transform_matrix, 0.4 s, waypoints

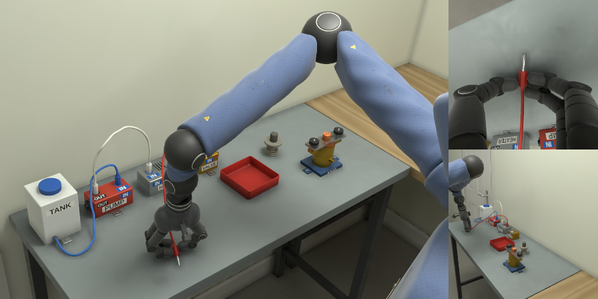R 714 24 13, 17 -9 -98, 47 88 0, 12, tips 0 -20 159, 15 16 160, -15 12 161. Base. Camera -104 751 1072, 56 -61 -56, -70 -71 6
matrix: -0.868 0.469 0.165 0.714 0.461 0.883 -0.086 0.024 -0.186 0.002 -0.982 0.013; gripper: 0.012; thumb: 0.000 -0.020 0.159; index: 0.015 0.016 0.160; middle: -0.015 0.012 0.161
base: 0.000 0.000 0.000

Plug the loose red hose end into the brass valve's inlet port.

gripper: 0.008; index: 0.015 0.017 0.160; middle: -0.015 0.004 0.160
